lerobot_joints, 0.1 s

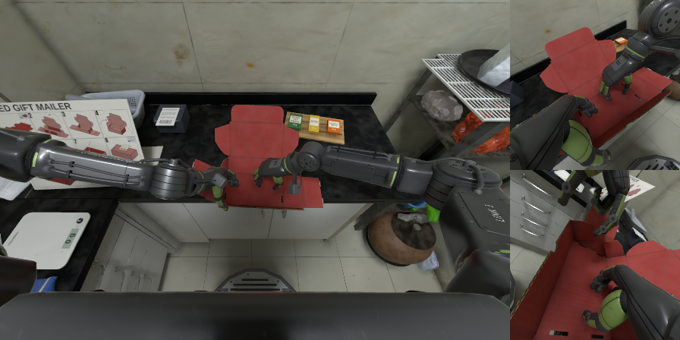R joints 63 36 -92 94 76 -36 -15, 450 -44 811, 1 2 -100, 33 94 3, 41, tips 16 19 124, 24 75 125, 6 75 125, -10 40 66, -21 40 59. L joints 91 47 -123 130 31 -45 105, 367 79 892, -16 -31 -94, -97 23 10, 71, tips 15 -4 124, 24 -89 126, 6 -89 125, -10 -40 67, -21 -39 60. Torso joints 458. Base. Head 0 55. Camera 93 1 1416, 57 0 -82, 0 -100 0
{"right_j1.pos": 62.8, "right_j2.pos": 36.1, "right_j3.pos": -92.2, "right_j4.pos": 93.9, "right_j5.pos": 75.7, "right_j6.pos": -36.1, "right_j7.pos": -15.1, "right_grip.pos": 43, "right_thumb_x.pos": 15.6, "right_thumb_y.pos": 19.1, "right_thumb_z.pos": 124.2, "right_index_x.pos": 23.5, "right_index_y.pos": 74.9, "right_index_z.pos": 125.3, "right_middle_x.pos": 6.5, "right_middle_y.pos": 75.2, "right_middle_z.pos": 125.2, "right_ring_x.pos": -10.1, "right_ring_y.pos": 40.1, "right_ring_z.pos": 66.1, "right_little_x.pos": -21.3, "right_little_y.pos": 39.6, "right_little_z.pos": 59.1, "left_j1.pos": 91.4, "left_j2.pos": 46.5, "left_j3.pos": -123.3, "left_j4.pos": 129.8, "left_j5.pos": 30.8, "left_j6.pos": -45.4, "left_j7.pos": 104.6, "left_grip.pos": 73, "left_thumb_x.pos": 15.4, "left_thumb_y.pos": -3.9, "left_thumb_z.pos": 124.5, "left_index_x.pos": 24.0, "left_index_y.pos": -89.4, "left_index_z.pos": 125.6, "left_middle_x.pos": 6.2, "left_middle_y.pos": -89.5, "left_middle_z.pos": 125.1, "left_ring_x.pos": -9.7, "left_ring_y.pos": -40.2, "left_ring_z.pos": 66.6, "left_little_x.pos": -21.3, "left_little_y.pos": -39.2, "left_little_z.pos": 59.8, "t1.pos": 457.6, "forward.pos": 0.0, "left.pos": 0.0, "turn_left.pos": 0.0, "pan.pos": 0.1, "tilt.pos": 55.0}

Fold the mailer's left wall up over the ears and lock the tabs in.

{"right_j1.pos": 61.8, "right_j2.pos": 36.5, "right_j3.pos": -92.4, "right_j4.pos": 94.0, "right_j5.pos": 75.8, "right_j6.pos": -34.9, "right_j7.pos": -15.7, "right_grip.pos": 43, "right_thumb_x.pos": 19.1, "right_thumb_y.pos": 18.8, "right_thumb_z.pos": 125.0, "right_index_x.pos": 23.5, "right_index_y.pos": 74.2, "right_index_z.pos": 125.6, "right_middle_x.pos": 6.5, "right_middle_y.pos": 75.3, "right_middle_z.pos": 125.2, "right_ring_x.pos": -10.4, "right_ring_y.pos": 39.7, "right_ring_z.pos": 65.9, "right_little_x.pos": -21.0, "right_little_y.pos": 39.7, "right_little_z.pos": 59.0, "left_j1.pos": 98.2, "left_j2.pos": 39.1, "left_j3.pos": -125.6, "left_j4.pos": 125.1, "left_j5.pos": 49.1, "left_j6.pos": -45.1, "left_j7.pos": 95.4, "left_grip.pos": 74, "left_thumb_x.pos": 15.4, "left_thumb_y.pos": -3.8, "left_thumb_z.pos": 124.5, "left_index_x.pos": 24.0, "left_index_y.pos": -88.8, "left_index_z.pos": 125.3, "left_middle_x.pos": 6.1, "left_middle_y.pos": -89.1, "left_middle_z.pos": 125.2, "left_ring_x.pos": -9.8, "left_ring_y.pos": -40.2, "left_ring_z.pos": 66.7, "left_little_x.pos": -21.1, "left_little_y.pos": -39.5, "left_little_z.pos": 60.0, "t1.pos": 452.1, "forward.pos": 0.0, "left.pos": 0.0, "turn_left.pos": 0.0, "pan.pos": 0.2, "tilt.pos": 55.0}
